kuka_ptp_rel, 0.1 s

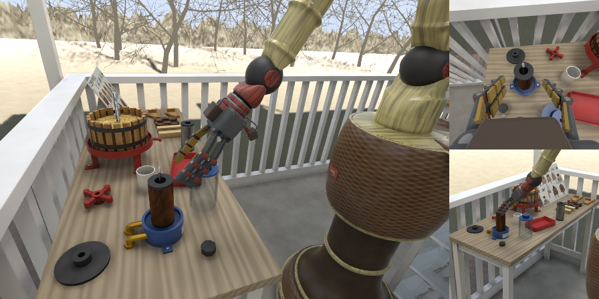R joints -21 17 39 92 4 -10 -3, 696 253 193, 61 22 -76, 34 -94 0, 89. Torso joints 262. Camera 609 735 492, -1 -89 -45, -100 -2 6

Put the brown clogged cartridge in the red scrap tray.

PTP_REL {A1 0.02, A2 0.39, A3 -0.02, A4 -0.35, A5 -0.08, A6 -0.01, A7 0.07}
